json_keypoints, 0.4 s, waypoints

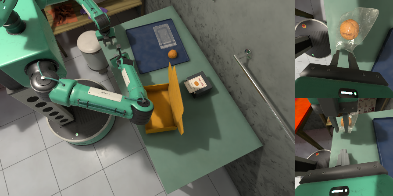R 420 3 35, -9 78 -62, 99 11 0, 0. L 411 106 38, 0 0 -100, 98 -20 0, 29. Base. Camera 305 -747 1187, 15 33 -93, 91 -41 0
{"right": {"points": [429.9, -91.1, 109.4, 409.6, 1.4, 35.0, 429.5, 3.6, 35.0]}, "left": {"points": [410.8, 105.7, 158.4, 434.7, 101.1, 38.3, 386.8, 110.6, 38.4]}, "base": [0.0, 0.0, 0.000]}

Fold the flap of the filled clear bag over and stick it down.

{"right": {"points": [429.7, -82.3, 109.3, 409.3, 9.4, 34.0, 429.1, 11.7, 34.0]}, "left": {"points": [414.6, 115.0, 160.2, 437.8, 110.1, 40.1, 390.0, 119.6, 40.3]}, "base": [0.0, -0.2, 0.000]}
